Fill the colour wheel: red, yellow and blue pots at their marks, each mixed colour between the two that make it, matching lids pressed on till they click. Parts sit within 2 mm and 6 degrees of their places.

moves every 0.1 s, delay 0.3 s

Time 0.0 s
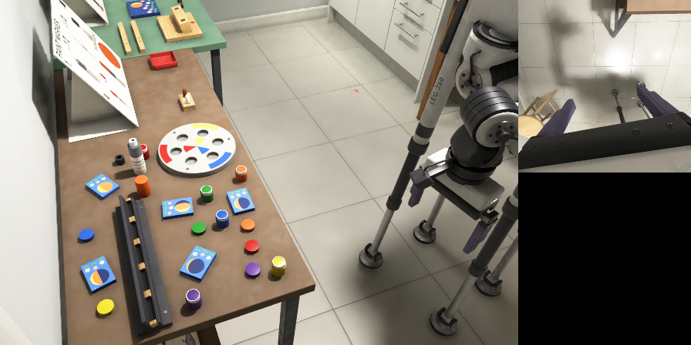C544 R579647367500600500445500584110e661622376

hold
B504499500
B513497500
B525495500
B537493500
B548490500
B556488500
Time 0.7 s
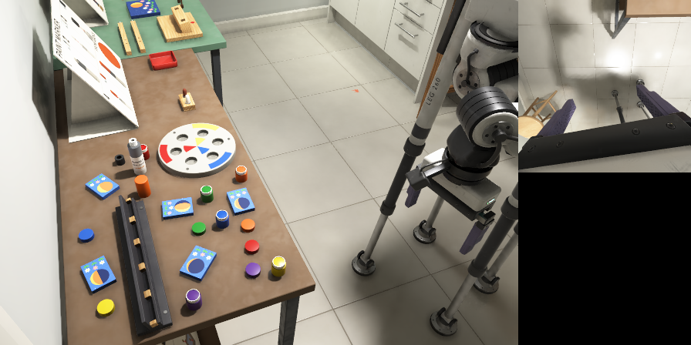C544 R572647365500600500445500584110e656622374

B561487500
B562487500
B561488500
B558489499
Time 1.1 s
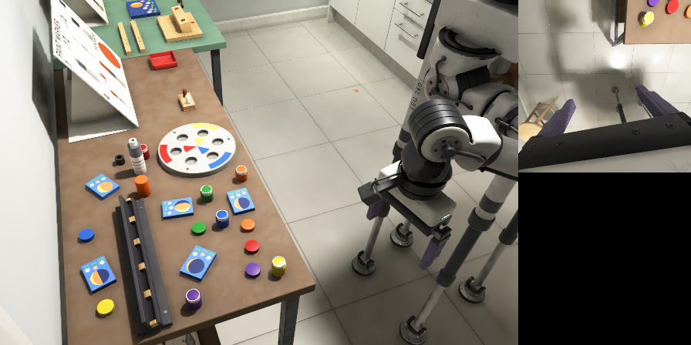C544 R552647357500600500445500584110e634622366

B552489499
B544491500
B533493500
B520496500
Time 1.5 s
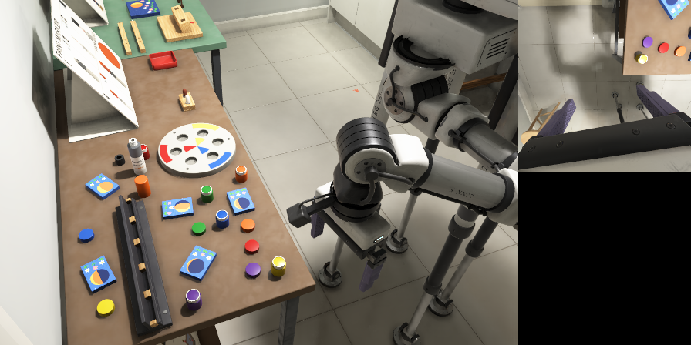C544 R527647348500600500445500584110e610622356

B508498500
hold
hold
hold
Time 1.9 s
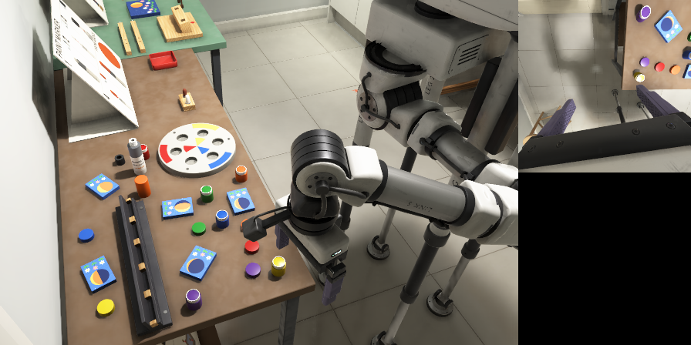C544 R518647344500600500445500584110e600622353

hold
hold
R498506510e505489503
R495513522500501500500e509478506
R493520533500505500500e509470508
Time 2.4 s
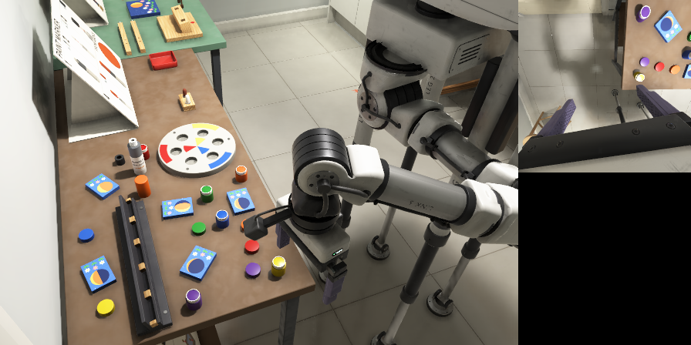C544 R518647344500600500445500584110e601622353

R492525539500509500460e505476506
R491527542500511500460e497495499
R490529541501512500460e491508494
R492535535501512501500
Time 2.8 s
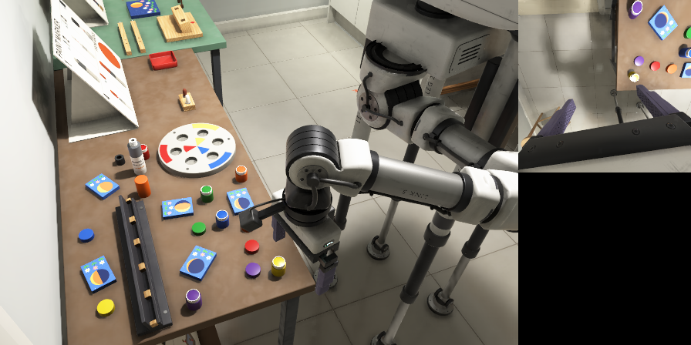C544 R515655357500600500451500587110e603612355

R494538527500511501500
R496534517500507500460
R498526508500503500463
R500514503
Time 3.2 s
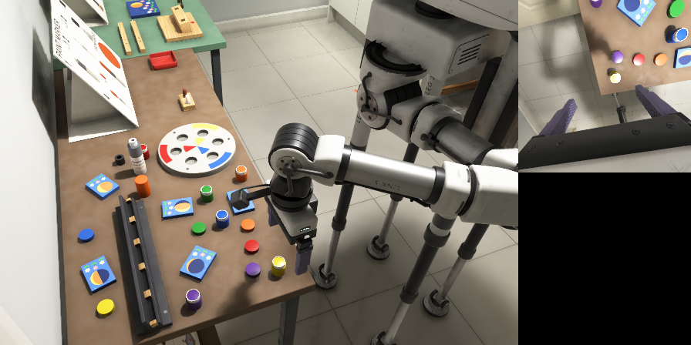C544 R512667371500600500465500594092e599617353

hold
hold
hold
hold
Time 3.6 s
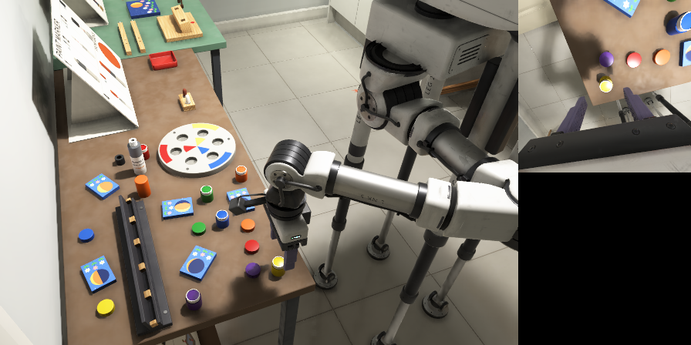C544 R511677374500600500470500595052e599621352

hold
R498509501
R496519501
R496526502
R497526501
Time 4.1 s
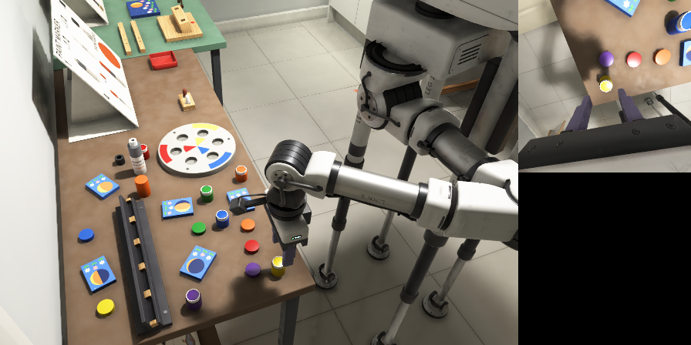C544 R511678374500600500470500595048e598621352

R499521501
R500514500
R500507500
hold
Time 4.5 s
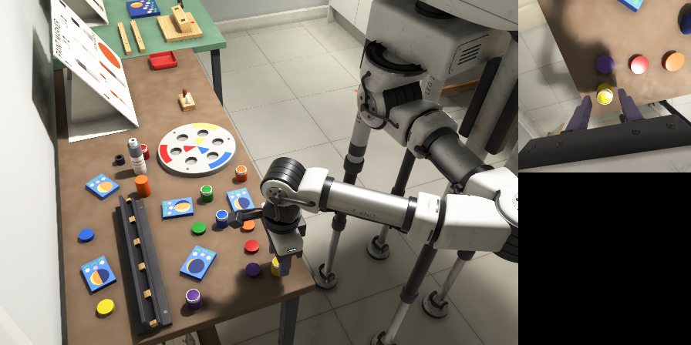C544 R510688375500600500470500595048e597626351

hold
R500499500500500500472
hold
R500500500
hold
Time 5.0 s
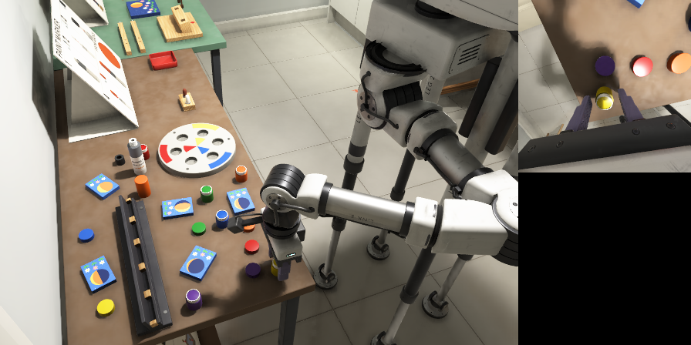C544 R510690375500600500470500595048e597627351

hold
hold
hold
hold
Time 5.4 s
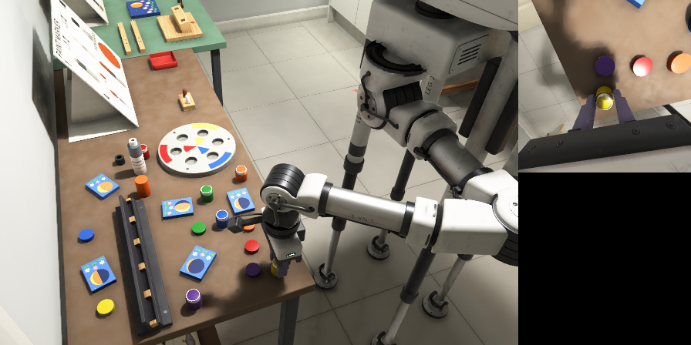C544 R510690375500600500470500595029e596627351

R500487500
R499473501
R496463509
R492460518
R486470531
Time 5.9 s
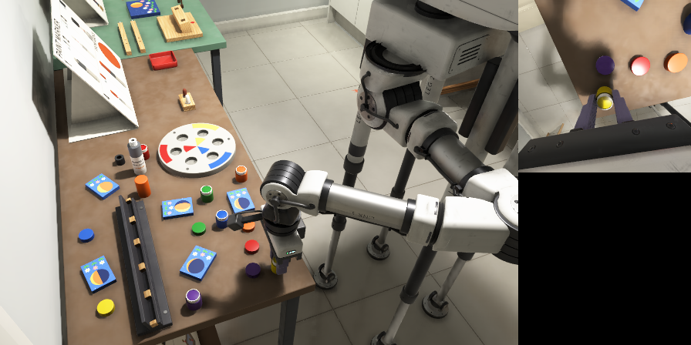C544 R510684375500600500470500595028e596624351

R481484542
R478494548
R478498548
R478500549
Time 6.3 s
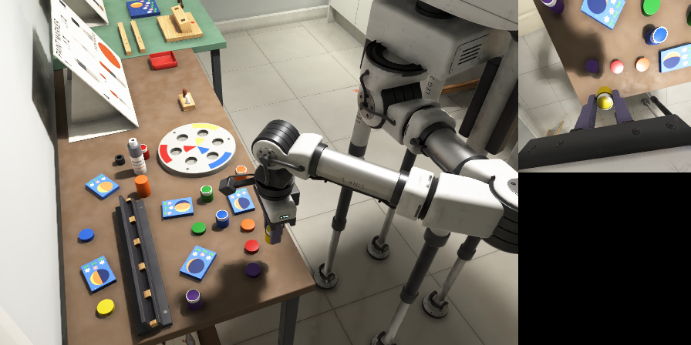C544 R504672388500600500470500595028e585616349

R478500549
R478500548
R478500548
R479500548
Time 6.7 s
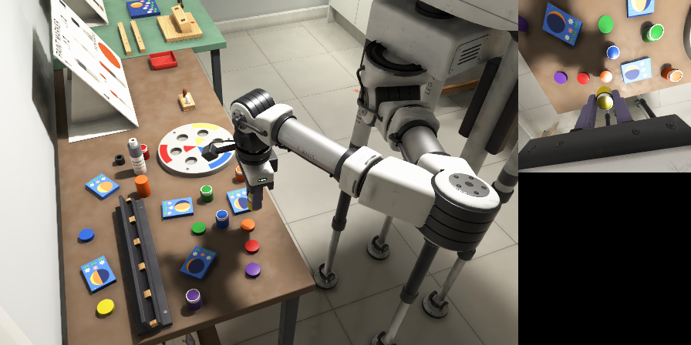C544 R495671409500600499470501595028e560612348

R479500549
R478500549
R478500548
R478500548
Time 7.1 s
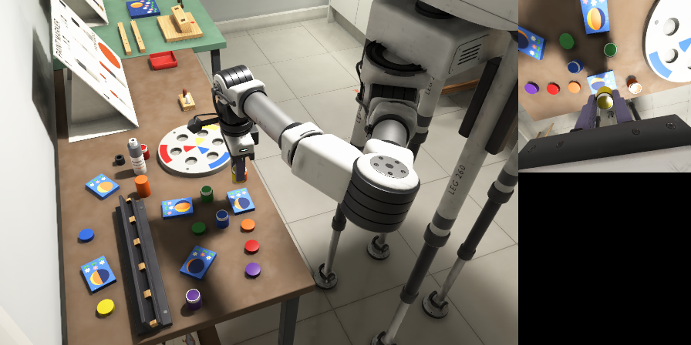C544 R485671429500600500470500595028e534608355

R478499548
R478499549
R478500549
R478500548
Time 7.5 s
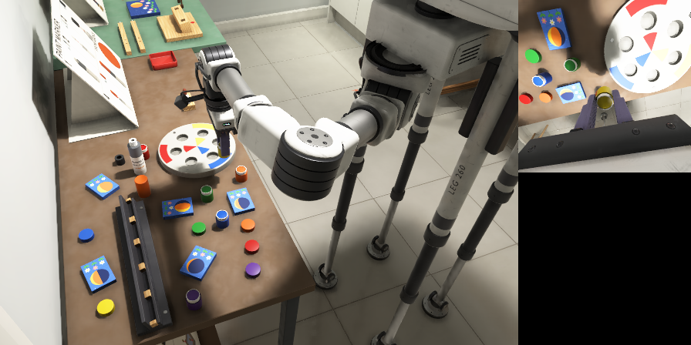C544 R474671453501600500470501595028e511606369

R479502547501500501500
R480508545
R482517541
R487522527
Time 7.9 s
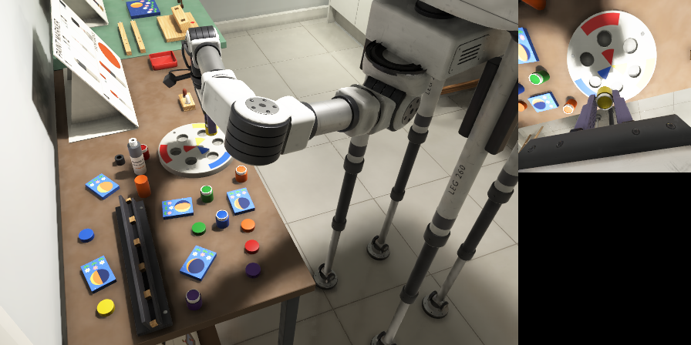C544 R465672474500600500470500595028e495606387

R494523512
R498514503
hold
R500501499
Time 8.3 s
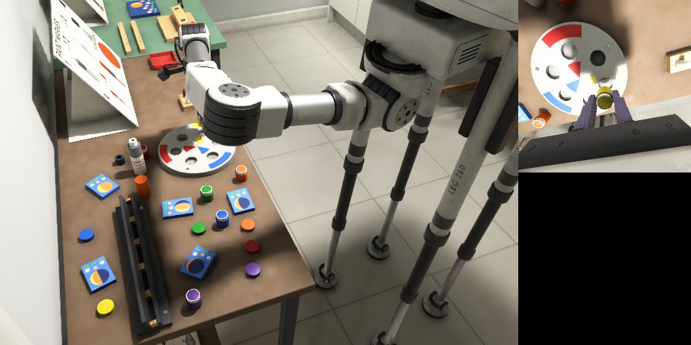C544 R461681484500600500470500595028e487611398

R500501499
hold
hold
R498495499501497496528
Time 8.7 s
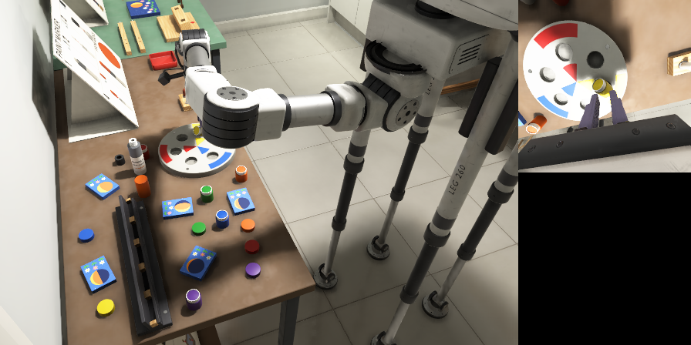C544 R461681484500600500470500595020e487611398

R497491498503494493500
R496493497504491490500
R496497496505490488500
R495500496506489488500
R495501496506488488500
